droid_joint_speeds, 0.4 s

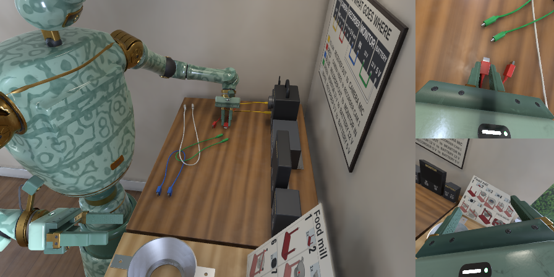R joints -14 39 24 143 -126 46 -60, 418 -272 1167, 87 49 -9, 44 -65 62, 110. L joints -14 53 21 75 121 -104 -69, 299 530 858, 16 -52 -84, -96 -30 0, 20. Torso joints 394. Base. Camera 744 -469 1632, -38 69 -62, 89 46 -3

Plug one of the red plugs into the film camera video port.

[0.00, 0.00, 0.00, 0.00, 0.00, 0.00, 0.00, 0.00, -0.10, 0.07, 0.08, 0.12, 0.09, -0.02, 0.10, 1.00, 0.000, 0.000, 0.000, 0.000]
